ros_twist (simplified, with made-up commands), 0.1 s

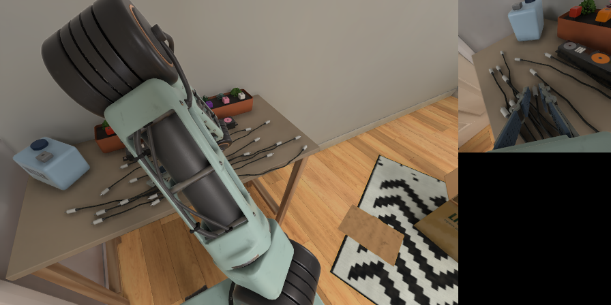R 473 141 808, 33 69 -64, 90 -44 0, 24. Base. Camera -7 100 1349, 63 -30 -71, -43 -90 0

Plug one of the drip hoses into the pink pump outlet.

twist: {linear: {x: 0.000, y: 0.000, z: -0.015}, angular: {x: 0.00, y: 0.00, z: 0.00}}
gripper: {position: 0.024}
cmd_vel: {linear: {x: 0.000, y: 0.000}, angular: {z: 0.00}}
